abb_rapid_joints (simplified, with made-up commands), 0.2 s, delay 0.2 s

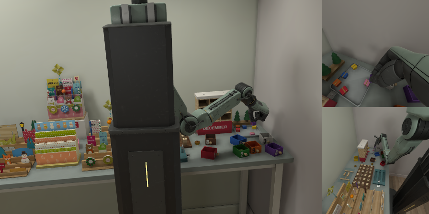R joints 66 21 94 10 -75 26, 412 -562 116, 41 10 -91, 13 -99 -5, 0, tips 19 46 149, 22 67 150, 8 53 82, -13 50 73. Torso joints 665. Base. Camera -1219 -98 781, 94 3 -33, 1 -100 -5
MoveAbsJ [66.2,21.1,93.5,9.7,-74.6,26.1], v10, fine, tool0;
g_MoveTo 0.0;
Set_thumb [19.1,45.9,148.8];
Set_index [21.9,66.5,150.0];
Set_middle [7.7,52.5,82.4];
Set_ring [-13.4,49.7,72.6];
Set_torso [665.4];
Set_base [0.0,0.0,0.0];

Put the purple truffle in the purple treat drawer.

MoveAbsJ [78.2,20.2,97.4,21.1,-82.4,10.9], v300, fine, tool0;
Set_thumb [20.1,52.0,146.8];
Set_index [22.9,60.6,148.0];
Set_middle [7.7,53.5,79.2];
Set_ring [-13.4,50.7,70.6];
Set_base [0.1,0.0,0.0];
